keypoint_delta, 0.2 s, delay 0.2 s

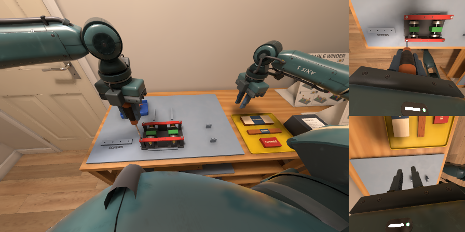R 297 342 397, 1 100 0, 23 -1 -97, 23. L -136 271 256, 0 100 -1, 99 0 -17, 29. Base. Head -18 47. Camera 499, 0 73 68, 100 0 0

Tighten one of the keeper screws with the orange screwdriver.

R500500500 L500500500467500522534500478 B500500500 E501500
